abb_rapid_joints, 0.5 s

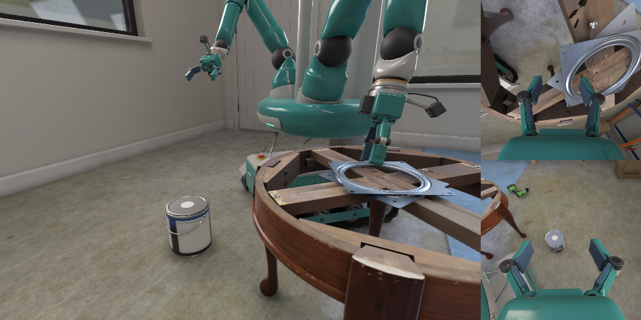R joints 0 19 140 112 31 12, 455 -53 570, 50 70 -52, 82 -57 1, 96. L joints 85 15 140 109 13 -44, 141 510 393, 25 14 -96, 46 85 25, 66. Torso joints 123. Camera 520 935 566, -20 -93 -32, -97 22 -3
T_ROB_R: MoveAbsJ [0.1,19.1,139.6,112.4,31.2,11.6], vmax, fine, tool0;
T_ROB_R: g_MoveTo 96.0;
T_ROB_L: MoveAbsJ [85.3,14.5,140.3,109.5,13.1,-44.2], vmax, fine, tool0;
T_ROB_L: g_MoveTo 66.4;
Set_torso [122.9];

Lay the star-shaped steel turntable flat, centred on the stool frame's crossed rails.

T_ROB_L: MoveAbsJ [88.8,-1.3,141.9,54.2,17.5,9.6], vmax, fine, tool0;
